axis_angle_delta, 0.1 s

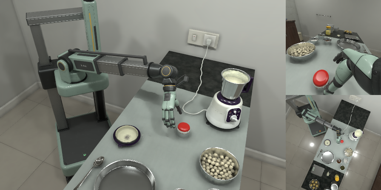R 736 404 101, 32 29 -90, 67 -74 0, 92, tips 15 -7 124, 21 100 125, 4 100 125, -13 100 122. Camera 1446 -62 914, -72 29 -63, 36 93 2

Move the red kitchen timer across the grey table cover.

position: -0.6 1.0 0.2; rotation: 0.98 -0.17 0.11 0.4; gripper: 9.2; thumb: 0.0 0.0 0.0; index: 0.0 0.0 0.0; middle: 0.0 0.0 0.0; ring: 0.0 0.0 0.0
